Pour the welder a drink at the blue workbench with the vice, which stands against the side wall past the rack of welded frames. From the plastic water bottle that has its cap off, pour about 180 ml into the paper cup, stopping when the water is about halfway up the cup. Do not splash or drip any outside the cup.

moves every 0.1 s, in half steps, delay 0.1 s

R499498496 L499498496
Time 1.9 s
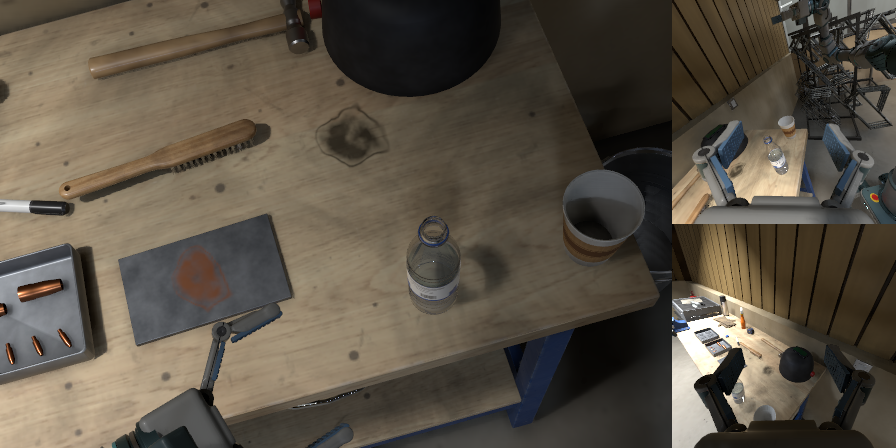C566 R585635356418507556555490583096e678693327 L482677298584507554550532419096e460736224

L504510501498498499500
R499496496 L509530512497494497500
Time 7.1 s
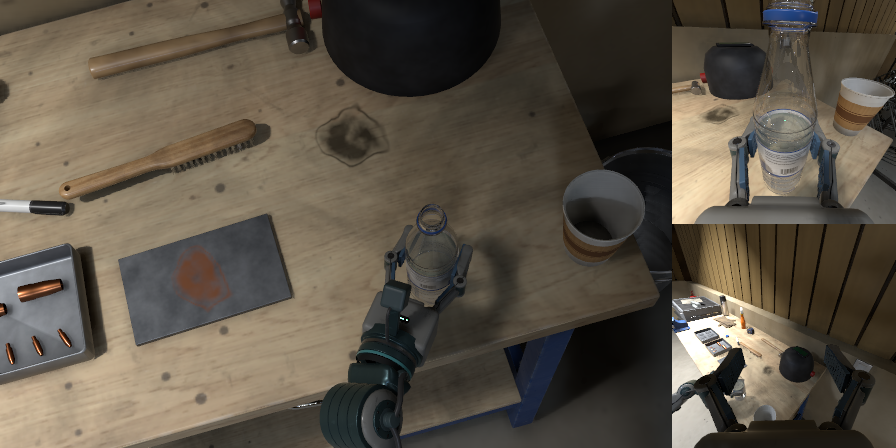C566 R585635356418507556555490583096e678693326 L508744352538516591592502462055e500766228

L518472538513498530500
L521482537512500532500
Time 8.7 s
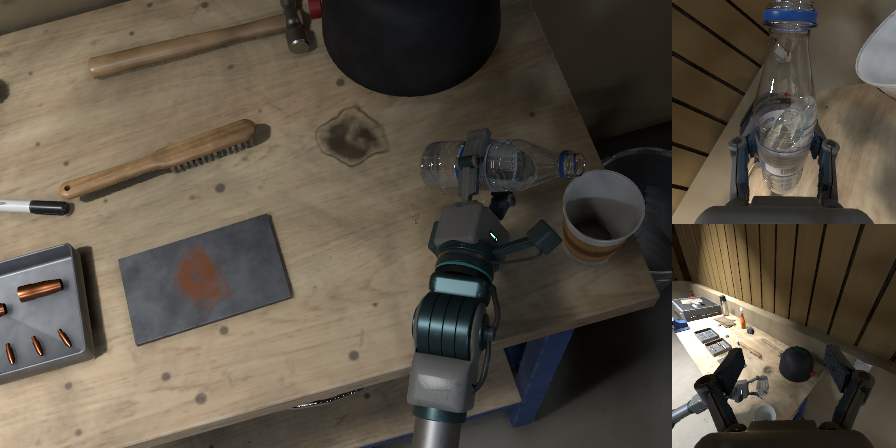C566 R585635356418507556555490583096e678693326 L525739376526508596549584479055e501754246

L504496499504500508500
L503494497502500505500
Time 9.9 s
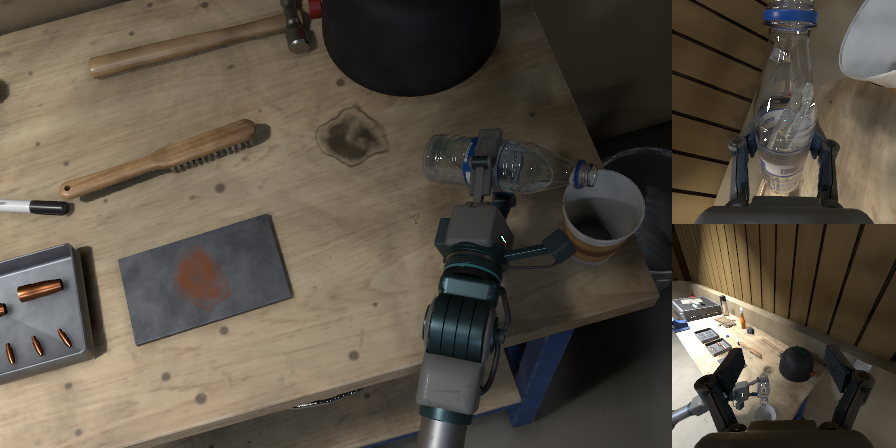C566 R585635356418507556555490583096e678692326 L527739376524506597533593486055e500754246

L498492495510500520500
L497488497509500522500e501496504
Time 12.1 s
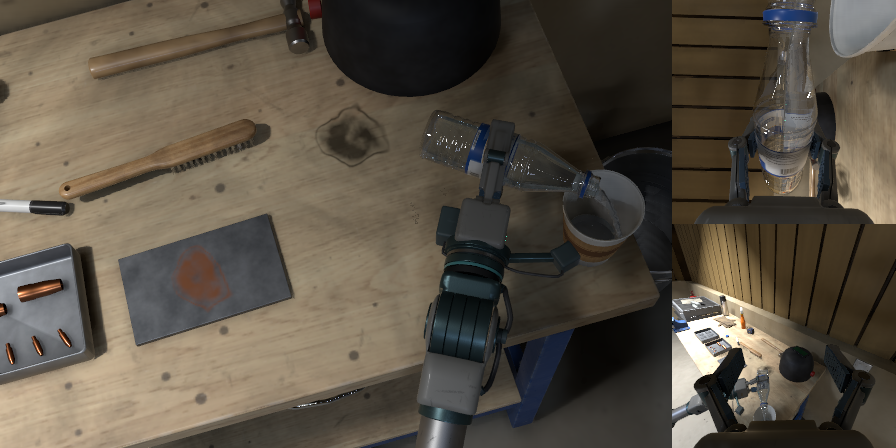C566 R585635356418507556555490583096e678693326 L527732376523500597498600501055e499753246

L501492496501500503500
L499492496503500503500
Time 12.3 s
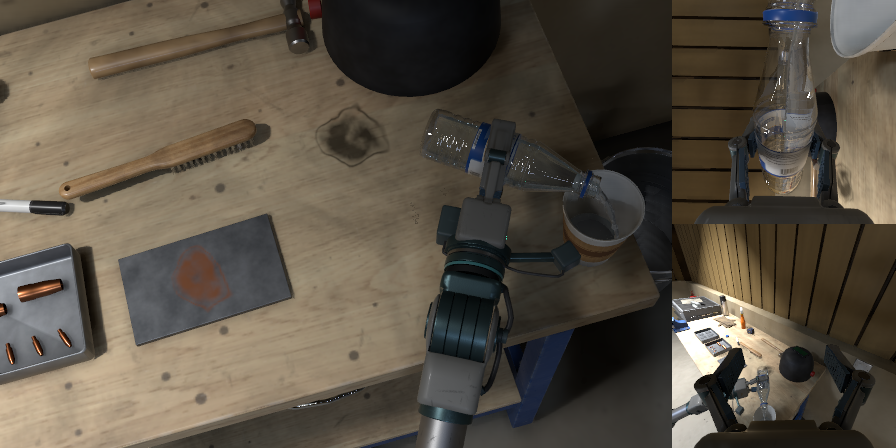C566 R585635356418507556555490583096e678693326 L527732376523500597497600501055e499753246

L499492496503500503500
L499492496501500503500e509500505
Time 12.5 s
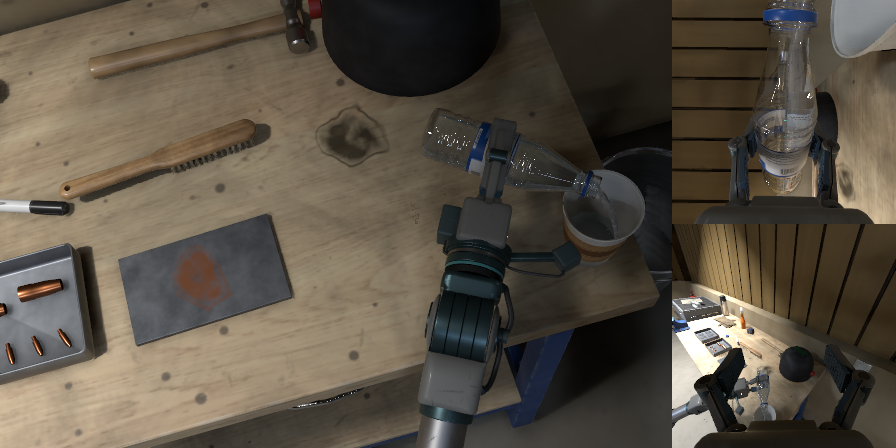C566 R585635356418507556555490583096e678693326 L527732376523499597496600502055e499753246

L501492498501500503500e513502507
L501492496501500503500e511500506
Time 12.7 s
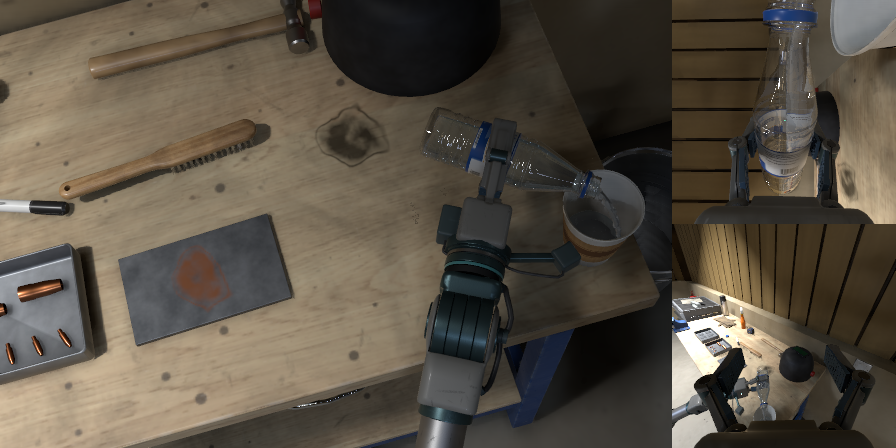C566 R585635356418507556555490583096e678693326 L527731376523499597495600502055e499753246

L499492496501500503500
L499492496501500503500
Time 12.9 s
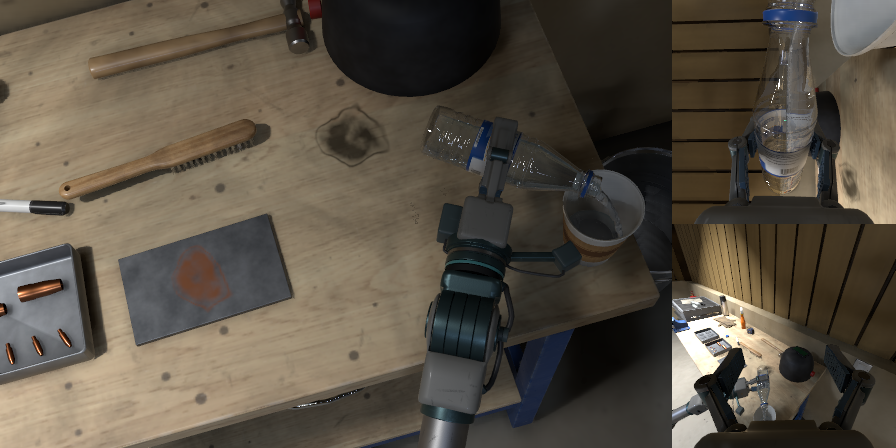C566 R585635356418507556555490583096e678693326 L527731376524499597493600503055e500754247

L499494496501500503500
L501492496501500503500
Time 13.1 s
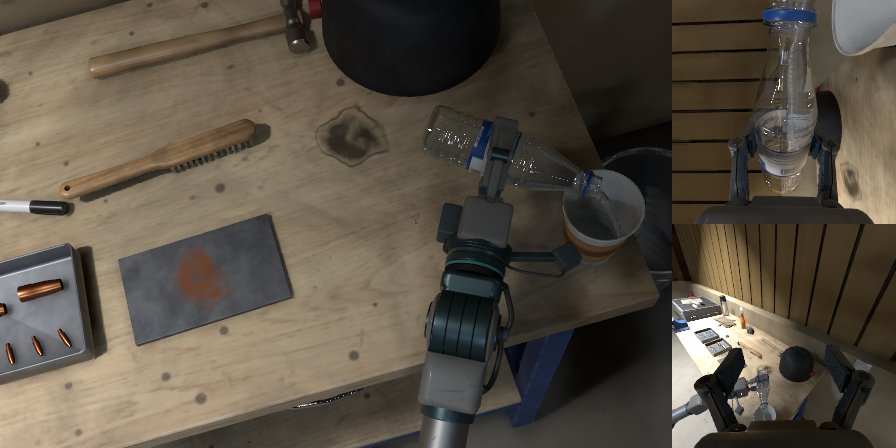C566 R585635356418507556555490583096e678693326 L527731376524499597493600503055e500754247

L501492496503500503500
L501492496503500503500
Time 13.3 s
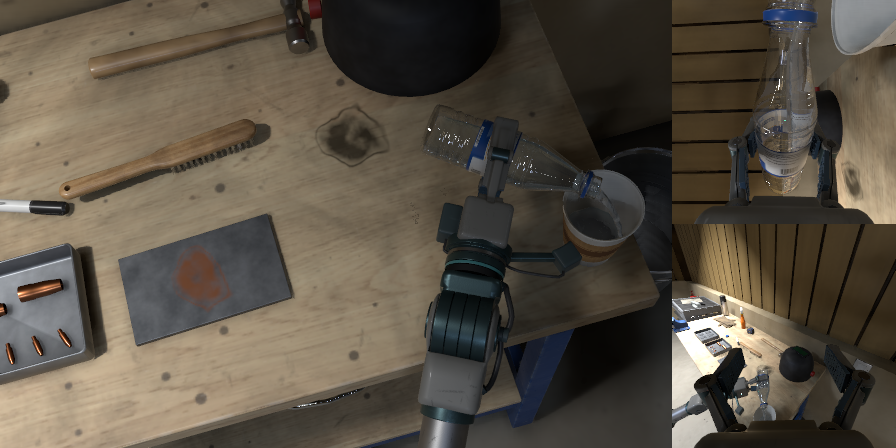C566 R585635356418507556555490583096e678693326 L527730376524499597492600503055e500753247

L499494497501500503500
L499492497501500503500
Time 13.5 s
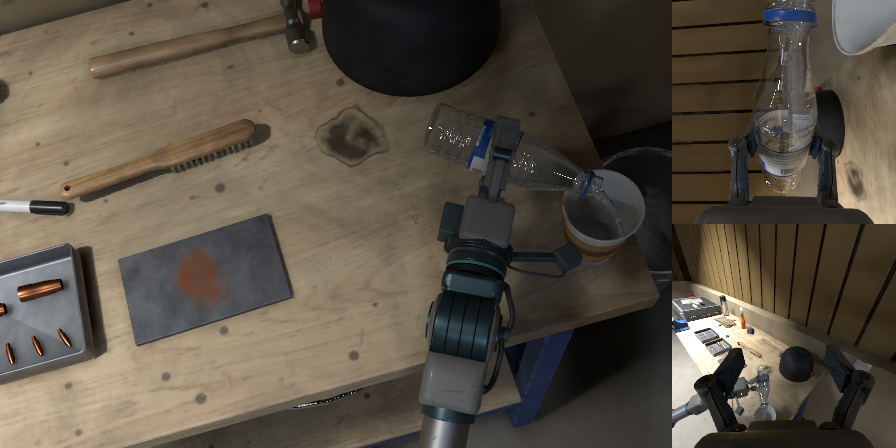C566 R585635356418507556555490583096e678693326 L527730376524498597490599505055e500753247

L499492496501500504500
hold
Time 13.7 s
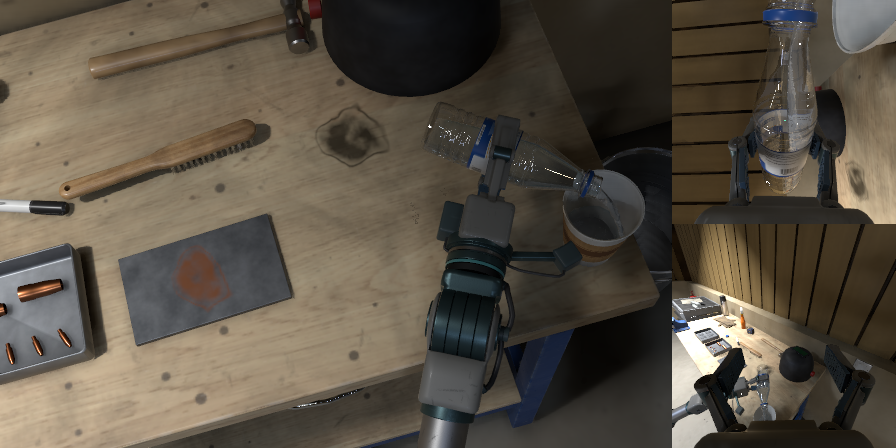C566 R585635356418507556555490583096e678693326 L527730376524498597489599505055e500753247

L501492496501500503500
L501492496503500503500
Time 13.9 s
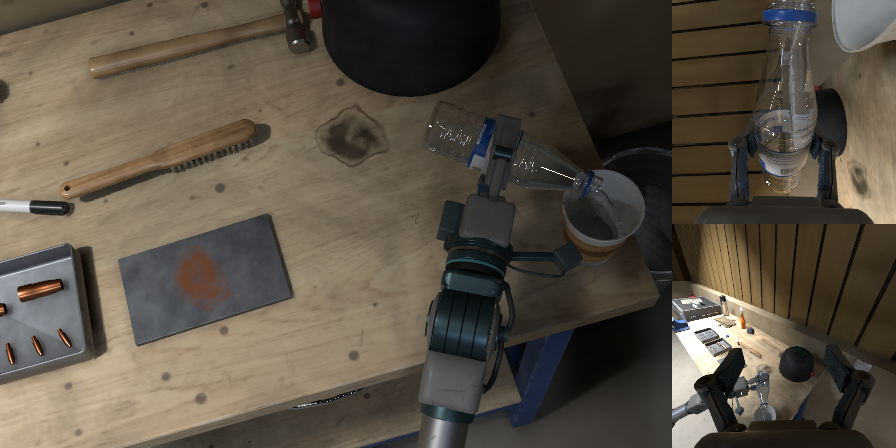C566 R585635356418507556555490583096e678693326 L527729376524498597488599505055e499753247

L501492496
hold
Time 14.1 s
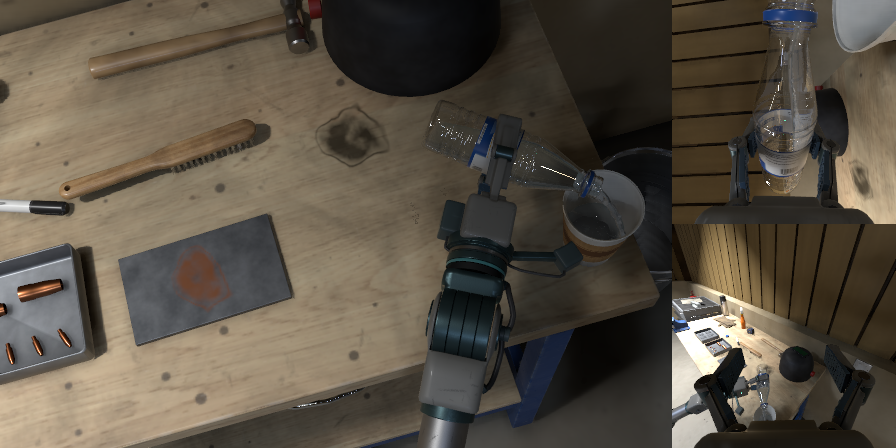C566 R585635356418507556555490583096e678693326 L527729376524498597487599505055e499753247

L499498497498500495500
L499504497494500487500
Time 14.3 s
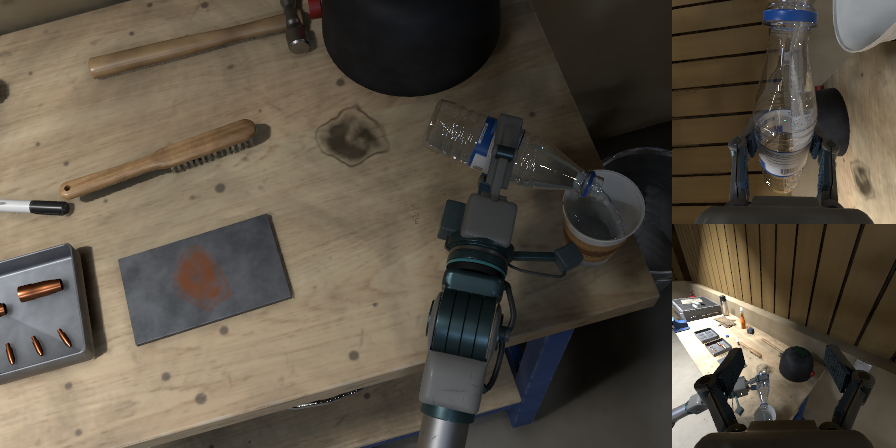C566 R585635356418507556555490583096e678693326 L527729376524497597486599506055e499753247

L497508497491500478500
L497508497489500471500
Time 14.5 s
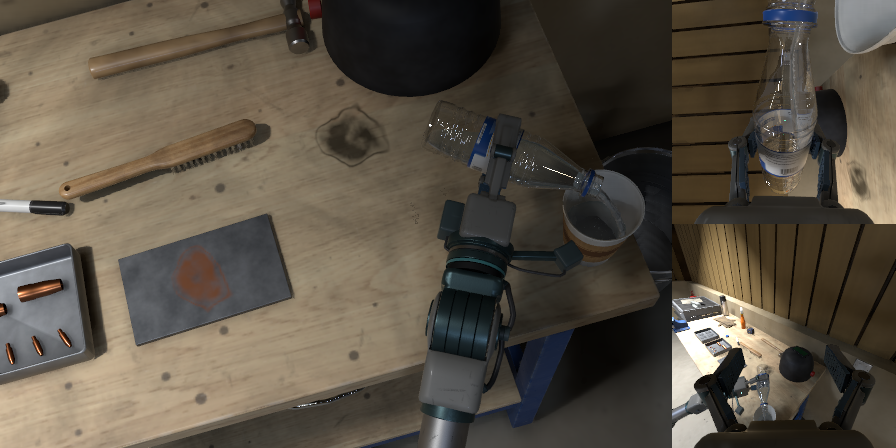C566 R585635356418507556555490583096e678693326 L527729376524498597491599504055e500753247

L499506497486500468500
L499502497487500470500
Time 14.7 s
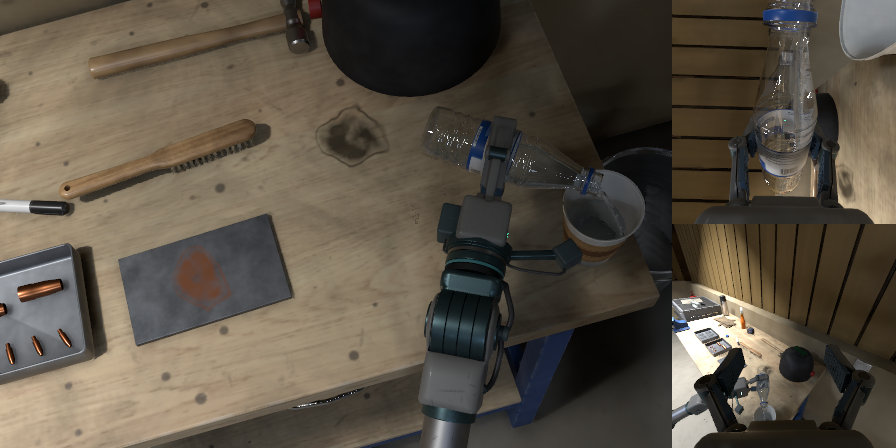C566 R585635356418507556555490583096e678693326 L527731376524500597501600500055e502754247

L499498496492500480500
hold
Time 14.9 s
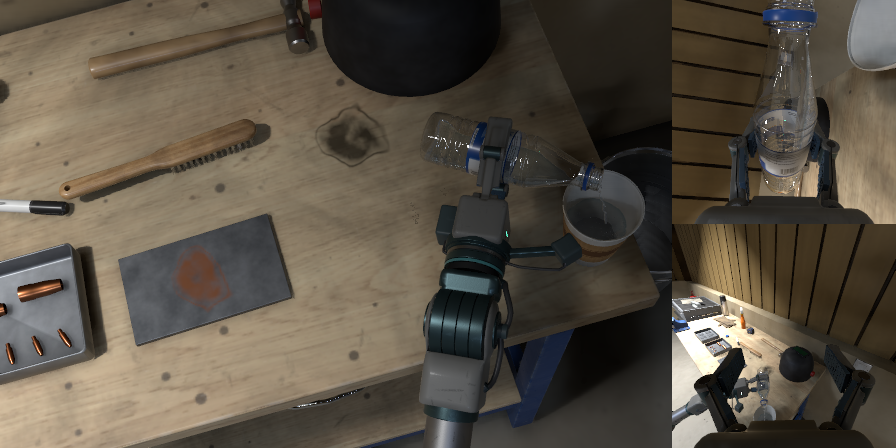C566 R585635356418507556555490583096e678693326 L527731376524502597513599495055e504755247

hold
L499496497
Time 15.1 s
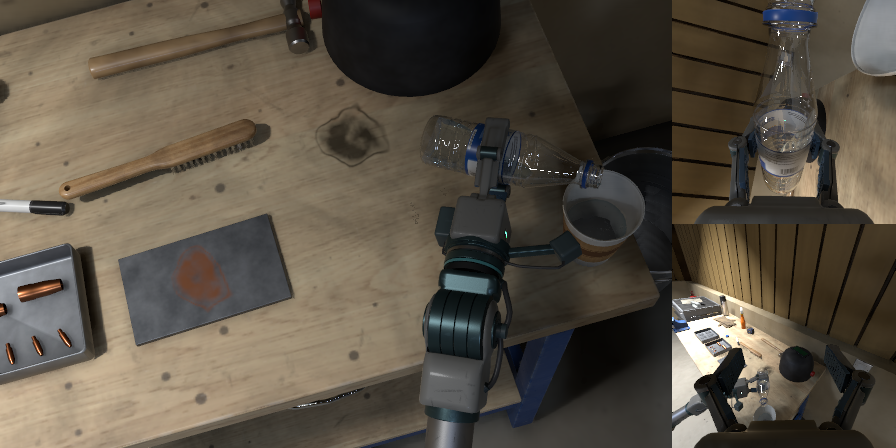C566 R585635356418507556555490583096e678693326 L527731376524503597517598493055e504755247

hold
hold
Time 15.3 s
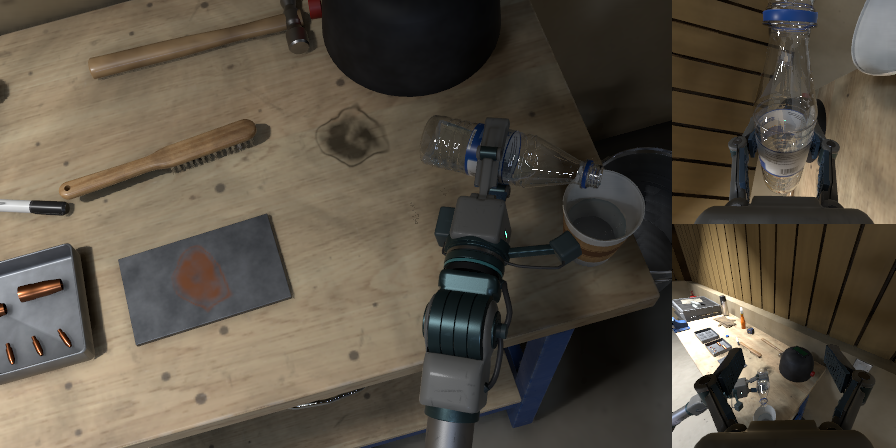C566 R585635356418507556555490583096e678693326 L527731376524503597517598493055e504755247

hold
hold
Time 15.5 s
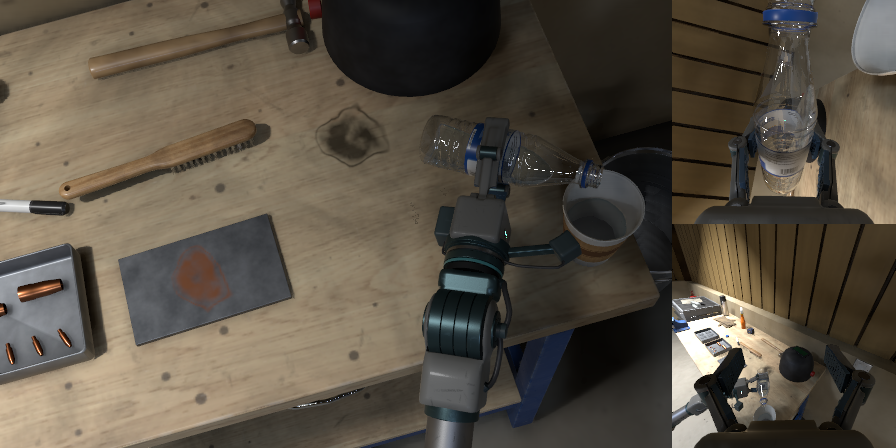C566 R585635356418507556555490583096e678693326 L527731376524503597516598493055e504755247

hold
hold
